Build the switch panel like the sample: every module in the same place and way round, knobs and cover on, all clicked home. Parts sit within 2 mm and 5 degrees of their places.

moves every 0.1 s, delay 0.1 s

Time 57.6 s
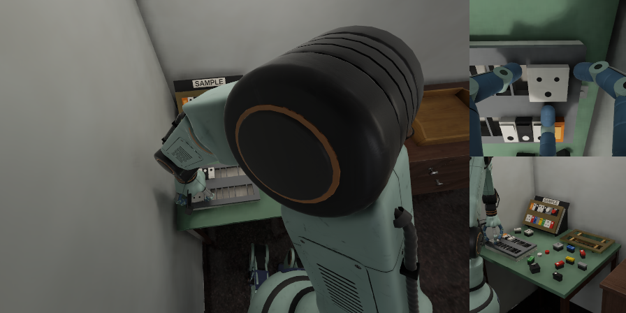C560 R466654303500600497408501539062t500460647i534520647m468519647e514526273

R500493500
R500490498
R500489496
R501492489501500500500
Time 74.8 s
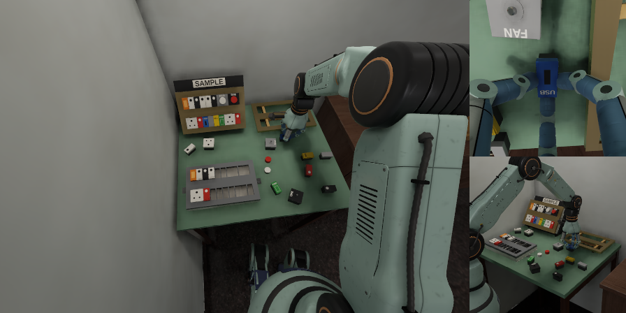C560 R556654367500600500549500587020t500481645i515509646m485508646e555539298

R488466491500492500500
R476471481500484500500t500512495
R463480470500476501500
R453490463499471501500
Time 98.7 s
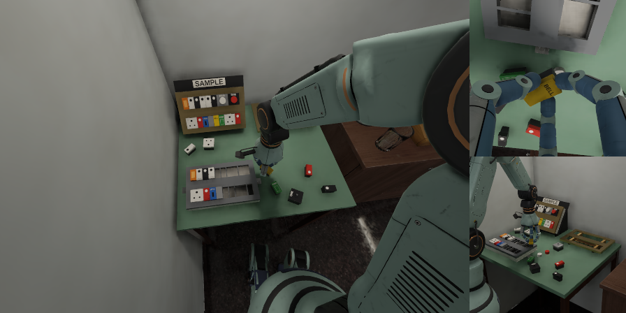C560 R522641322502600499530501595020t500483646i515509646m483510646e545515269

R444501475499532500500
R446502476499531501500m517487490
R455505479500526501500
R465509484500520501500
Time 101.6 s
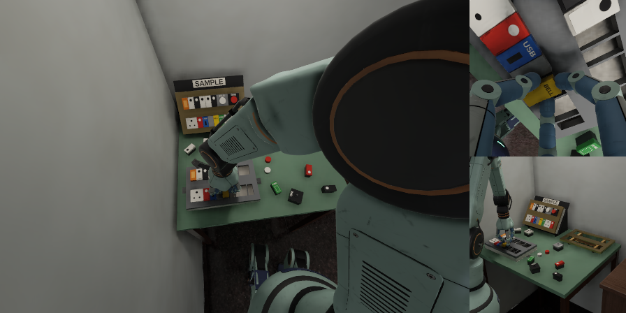C560 R491652308499600501579500561020t500482647i514509646m483509646e528519272

Rt500499500i501501500m499501500
Rt500497500i503502500m497501500
Rt500494500i505503500m496502500
Rt500491500i508504500m493504500
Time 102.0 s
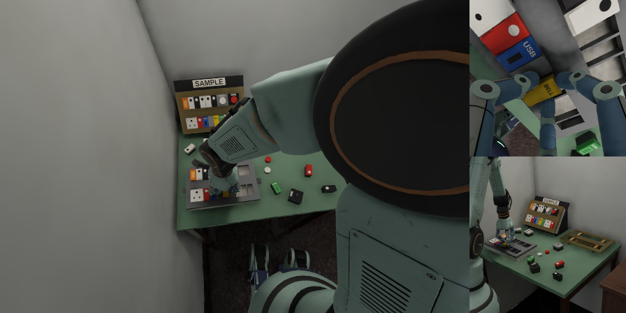C560 R491652308499600501579500561026t500480647i517510646m480511647e528519272

Rm495503500
Rt500497500i504502500m498501500
hold
hold
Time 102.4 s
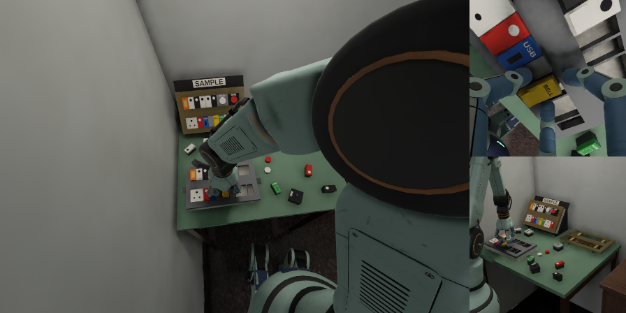C560 R491652308499600501579500561039t500472647i523514647m476514647e528520272

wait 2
R500490500t500506500i496497500m505498500
R500481499500498500500
R502484498498486500500t500506500i496497500m505497500
R505493497495473500500t500505500i496498500m505497500
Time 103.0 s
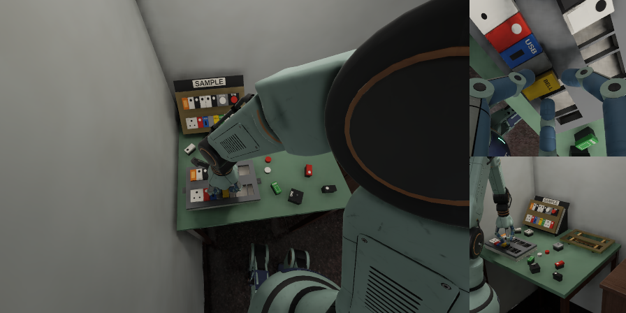C560 R491647308499600501577500564030t500478647i521512647m480512647e531517269

R506500498494466500500i496498500
R506503498494467500500t500504498i495498498m505497498
R504505498496480500500t500501500i498499500m502499500
R501507499499493500500
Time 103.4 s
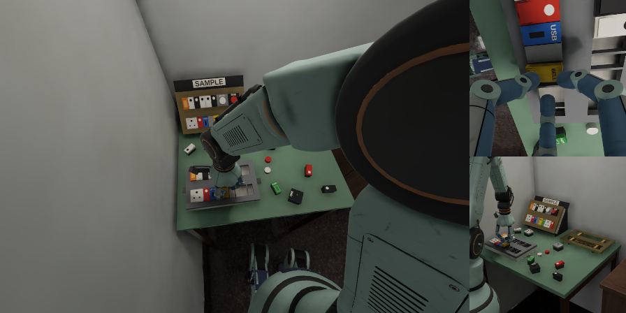C560 R493647307501600492541507591019t500483646i516509646m485509646e531518271

R500509499i500500501
R500511500
R500513500
R500513500
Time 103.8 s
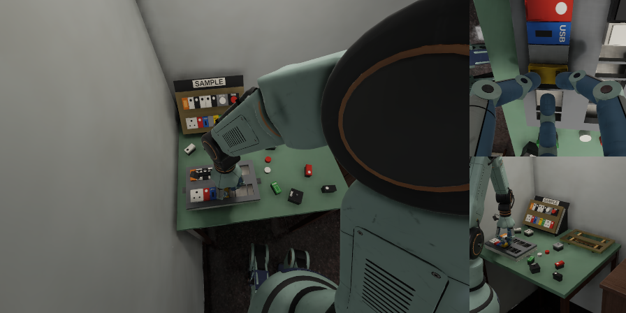C560 R493650307501600492538507592019t500482647i515509646m485509647e529520273

R500514499t500499500
R500515499
R501513500i502500502
Rt500497502i503500502
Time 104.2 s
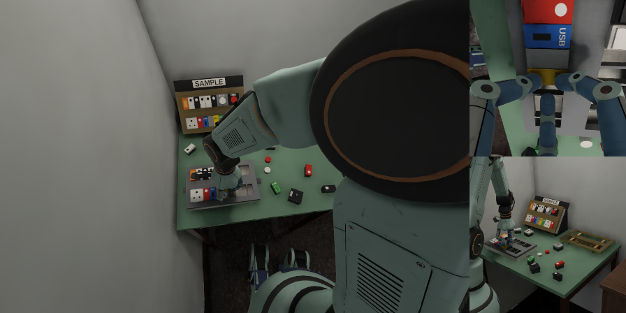C560 R493652307500600492538507592018t500484645i514509645m485509647e528521274

Rt500501500i498498500m505497497
Rt500506498i492494496m512493493
R500511499t500508497i489493494m514492492
R501503500t500503499i495497498m504498497
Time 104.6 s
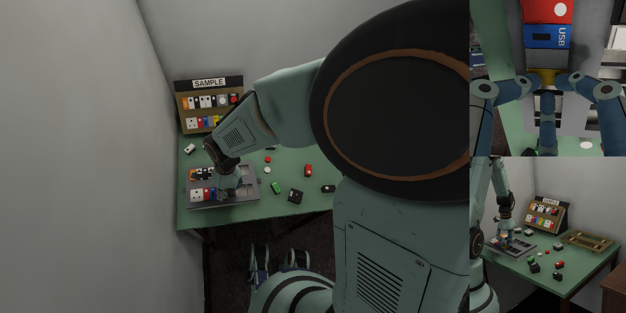C560 R493652307500600492538507592013t500484644i512508644m489506644e528521274

R502493502501500499500t500492503i510505503m489507503
R503487502501497500500t500483504i517510505m481512505
R506486501501492500500t500485503i516509504m482510505
R514489502501482500500i510506502
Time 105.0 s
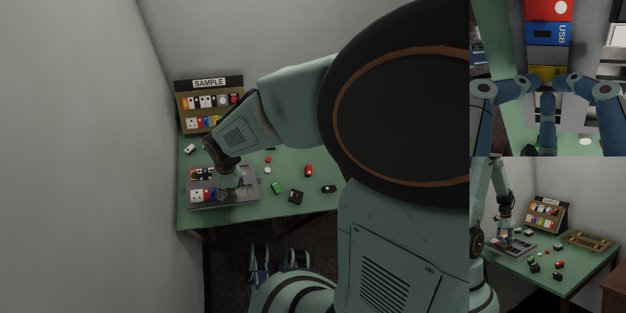C560 R494649306501600492535507593028t500476646i519510645m482510645e531519271

R522492504501472500500m495503501
R529496505501464501500
R534499504501458501500
R536500505502454501500
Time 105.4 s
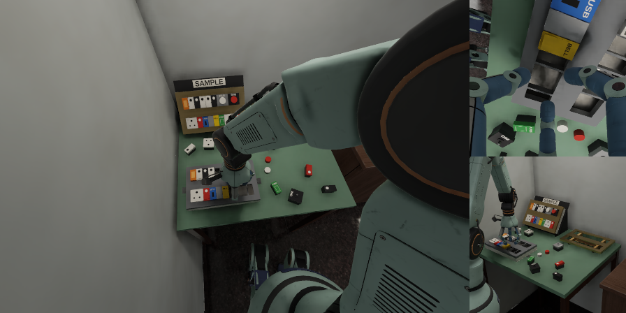C560 R503647308503600494499506600042t500471647i525514646m475514647e535516269

R535500505502454501500
R535500505501454502500
R535500505500455502500
R536500506500455501500
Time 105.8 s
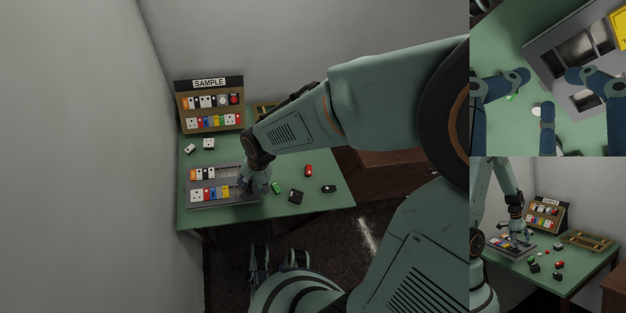C560 R520647310502600499430502571043t500471647i525514646m475515647e544513266

R534502506500456501500
R529507505500462501500
R522512503500471501500
R513513502500482500500
